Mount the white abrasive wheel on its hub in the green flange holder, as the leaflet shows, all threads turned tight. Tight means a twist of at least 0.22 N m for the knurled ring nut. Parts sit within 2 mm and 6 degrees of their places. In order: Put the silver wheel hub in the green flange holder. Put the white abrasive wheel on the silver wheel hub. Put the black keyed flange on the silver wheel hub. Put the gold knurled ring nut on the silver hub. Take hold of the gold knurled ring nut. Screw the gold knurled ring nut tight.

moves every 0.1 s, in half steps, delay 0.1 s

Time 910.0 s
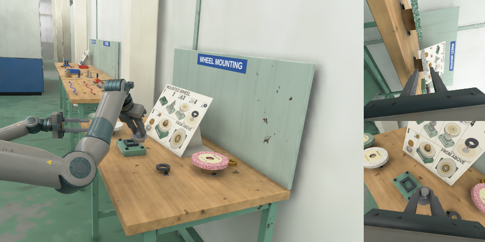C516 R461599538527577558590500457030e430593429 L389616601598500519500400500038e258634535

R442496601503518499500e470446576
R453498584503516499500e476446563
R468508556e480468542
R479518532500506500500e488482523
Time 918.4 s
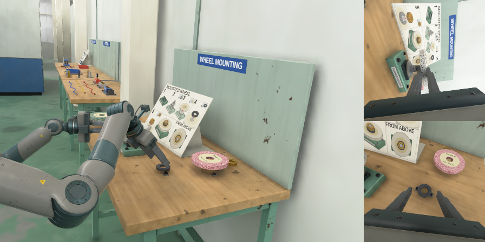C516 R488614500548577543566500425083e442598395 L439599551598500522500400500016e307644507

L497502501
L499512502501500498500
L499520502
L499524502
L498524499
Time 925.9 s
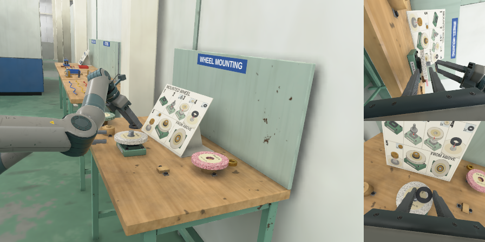C516 R455595551552576538560499420055e425568446 L425611548597501523501400500032e291651503

R482520517e477476528
R491526506e491492511
R497522501e498498503
hold
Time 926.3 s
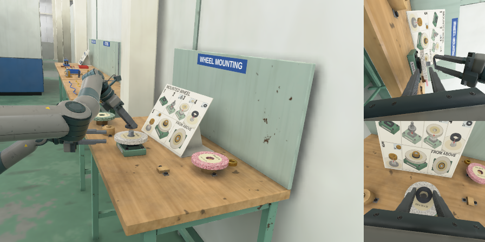C516 R452598555555576533552499415055e422565449 L425611548597501522501400500032e291651503

hold
hold
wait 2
R501498496
R502498494 L501498496
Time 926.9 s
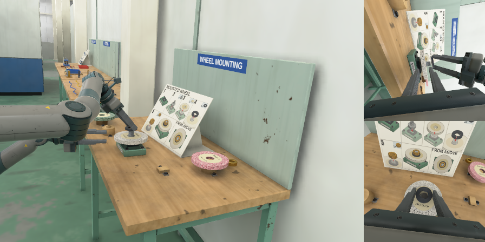C516 R452599555555577533553499415055e423565449 L425611548597501522501400500032e291651503

hold
hold
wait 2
R499504494502502501500
R497512493
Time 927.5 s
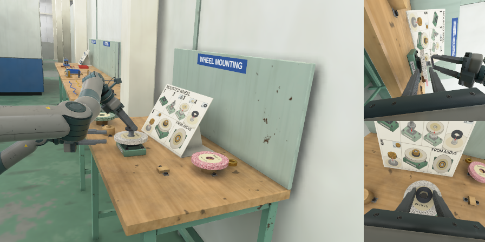C516 R452600554555577534553499415055e423565448 L425611548597501522501400500032e291651502

R497518493
R499522494
R499522497
R499522497
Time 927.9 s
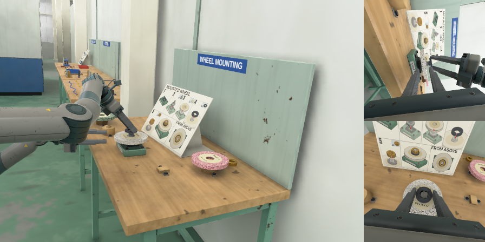C516 R452603554555577533552500414055e423567448 L425611548597501522501400500032e291651502

R499520497
R498518496
R498512496
hold
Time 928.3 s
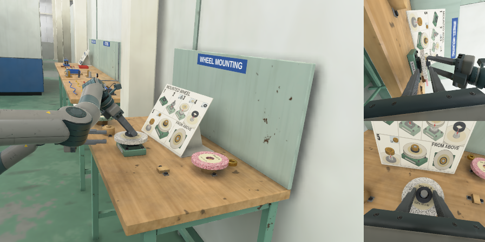C516 R452606554555576534552501415055e423569447 L425611548597501522501400500032e291651502

hold
hold
R498498496500500500519
hold
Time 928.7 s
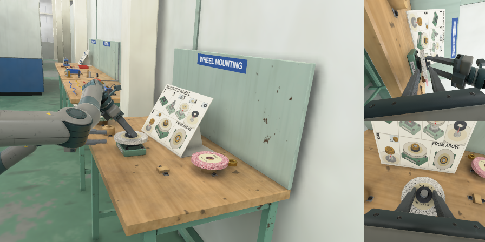C516 R452607554555576534552501415066e423570447 L425611548597501522501400500032e291651502

hold
hold
R501498498 L501498498
hold
R498494496
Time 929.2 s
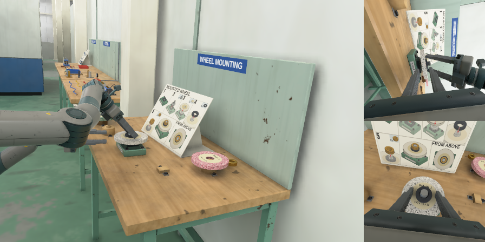C516 R452607554555576534552500415074e423570447 L425611548597501522501400500032e291651502

R488482490
R474466485
R453448488
R433438500
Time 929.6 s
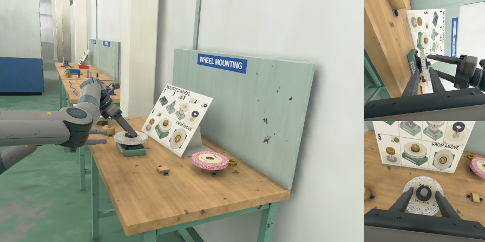C516 R449603552555576534552501415074e424568447 L425611548597501522501400500032e291651502

R423450526
R422470550e442464563
R434488557e440464559
R451494549e450466548
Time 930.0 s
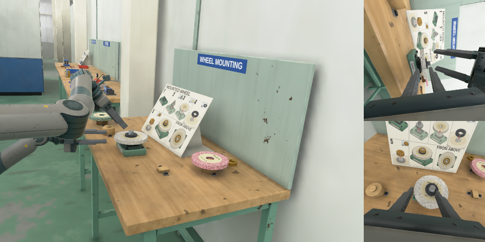C516 R437597559555576534552500415074e417563454 L425611548597501523501400500032e291651502

R471496529e467482529
hold
hold
hold
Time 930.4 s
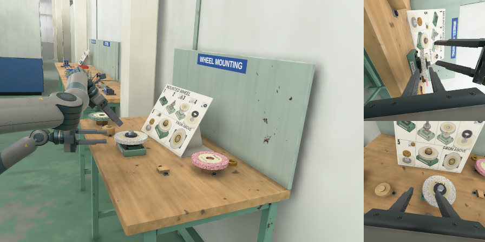C516 R434597563555576534552500415074e414560458 L425611548597501522501400500032e291651502

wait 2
R499492497 L499492497
R499484497e496484502 L499482497e502486504
R499470497e496472502 L499470497e502472504
R499456497e496458502 L499456497e501456503
